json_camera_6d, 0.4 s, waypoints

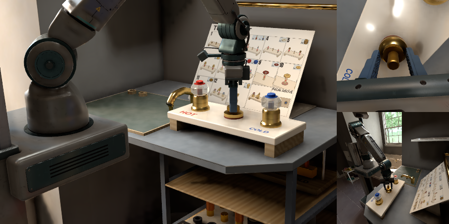R 186 -20 1389, 3 95 30, 12 -30 95, 45. Base. Camera 496, -4 -95 -30
{"arm": {"position": [0.186, -0.020, 1.389], "rotation": [-0.992, -0.003, 0.124, 0.120, -0.300, 0.947], "gripper": 0.045}, "base": [0.000, 0.000, 0.000]}

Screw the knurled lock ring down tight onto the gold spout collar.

{"arm": {"position": [0.186, -0.020, 1.389], "rotation": [-0.992, -0.004, 0.125, 0.120, -0.300, 0.946], "gripper": 0.000}, "base": [0.000, 0.000, 0.000]}
